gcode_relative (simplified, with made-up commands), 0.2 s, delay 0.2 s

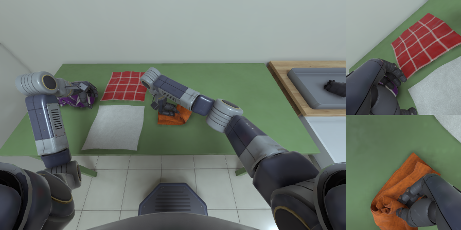R 501 -18 842, 1 -81 -58, -1 58 -81, 0, tips 14 42 124, 22 56 127, 4 56 125, -12 49 121, -28 50 110. L 508 375 932, 0 0 -100, -100 0 0, 52, tips 15 -14 124, 21 -80 125, 4 -80 125, -13 -81 122, -27 -83 109. Base. Head 0 56. Camera 105 2 1411, 56 0 -83, 0 -100 0

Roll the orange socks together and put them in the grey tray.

T1 G91 G1 X0.1 Y0.8 Z-1.6 A-0.3 B0.2 C-0.2 S0.0
T2 G91 G1 X0.0 Y0.0 Z0.0 A0.0 B0.0 C0.0 S52.2
